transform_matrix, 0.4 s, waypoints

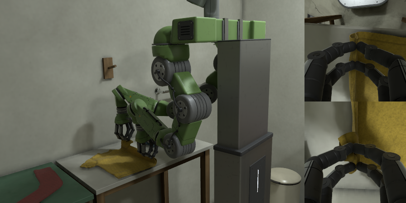R 541 60 86, -1 -6 -100, 9 99 -6, 0, tips 19 -7 143, 18 2 141, -18 8 144, -18 -7 143. L 329 85 52, -2 -26 -97, 10 96 -26, 0, tips 18 9 144, 18 -6 142, -18 -5 143, -18 5 142. Base. Camera -606 999 579, 69 -70 -20, -72 -70 -4
right matrix: -0.996 0.087 -0.005 0.541 0.087 0.995 -0.056 0.060 0.000 -0.056 -0.998 0.086; gripper: 0.000; thumb: 0.019 -0.007 0.143; index: 0.018 0.002 0.141; middle: -0.018 0.008 0.144; ring: -0.018 -0.007 0.143
left matrix: -0.994 0.103 -0.022 0.329 0.105 0.961 -0.255 0.085 -0.006 -0.256 -0.967 0.052; gripper: 0.000; thumb: 0.018 0.009 0.144; index: 0.018 -0.006 0.142; middle: -0.018 -0.005 0.143; ring: -0.018 0.005 0.142
base: 0.000 0.000 0.000

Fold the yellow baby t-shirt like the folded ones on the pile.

right matrix: -0.968 0.251 0.019 0.544 0.249 0.966 -0.077 0.093 -0.037 -0.070 -0.997 0.078; thumb: 0.019 0.015 0.129; index: 0.018 -0.028 0.120; middle: -0.018 -0.028 0.119; ring: -0.018 0.028 0.119
left matrix: -0.994 0.097 -0.041 0.330 0.105 0.920 -0.378 0.100 0.001 -0.380 -0.925 0.048; thumb: 0.018 -0.016 0.129; index: 0.018 0.026 0.121; middle: -0.018 0.027 0.120; ring: -0.018 -0.026 0.121
